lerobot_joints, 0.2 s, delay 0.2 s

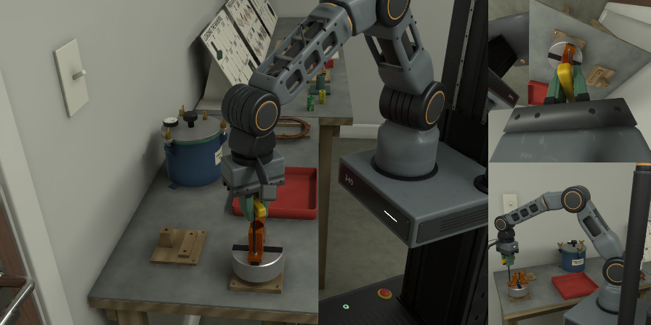R joints -21 29 88 0 63 109, 525 178 190, 0 0 -100, 100 3 0, 15. Torso joints 478. Base. Camera 783 845 679, -30 -82 -48, -93 36 -4
{"j1.pos": -21.0, "j2.pos": 28.7, "j3.pos": 88.5, "j4.pos": -0.3, "j5.pos": 62.9, "j6.pos": 109.2, "grip.pos": 16, "t1.pos": 478.2, "forward.pos": 0.0, "left.pos": 0.0, "turn_left.pos": 0.0}

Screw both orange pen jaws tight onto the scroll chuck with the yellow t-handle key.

{"j1.pos": -21.0, "j2.pos": 28.8, "j3.pos": 88.4, "j4.pos": -0.3, "j5.pos": 62.9, "j6.pos": 119.6, "grip.pos": 1, "t1.pos": 478.3, "forward.pos": 0.0, "left.pos": 0.0, "turn_left.pos": 0.0}
